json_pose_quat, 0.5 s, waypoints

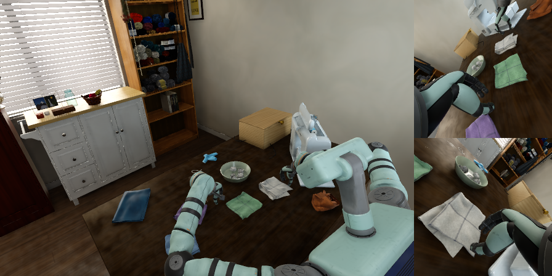R 578 -259 57, -2 1 -100, 99 -16 -2, 32, tips 12 17 104, 18 61 105, 4 62 105. L 621 139 133, 3 -4 -100, -57 82 -5, 23, tips 13 -22 104, 18 -57 105, 3 -57 105. Base. Camera -24 540 845, 76 -44 -47, -54 -84 -8
{"right": {"position": [0.578, -0.259, 0.057], "rotation": [0.009, -0.762, -0.647, 0.004], "gripper": 0.032, "thumb": [0.012, 0.017, 0.104], "index": [0.018, 0.061, 0.105], "middle": [0.004, 0.062, 0.105]}, "left": {"position": [0.621, 0.139, 0.133], "rotation": [0.009, -0.297, 0.954, -0.025], "gripper": 0.023, "thumb": [0.013, -0.022, 0.104], "index": [0.018, -0.057, 0.105], "middle": [0.003, -0.057, 0.105]}, "base": [0.000, 0.000, 0.000]}

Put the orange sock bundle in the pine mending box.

{"right": {"position": [0.588, -0.270, 0.021], "rotation": [0.007, -0.794, -0.609, 0.002], "thumb": [0.013, 0.017, 0.104], "index": [0.018, 0.062, 0.105]}, "left": {"position": [0.620, 0.140, 0.133], "rotation": [0.006, -0.294, 0.955, -0.024], "thumb": [0.013, -0.021, 0.104], "middle": [0.003, -0.057, 0.106]}}
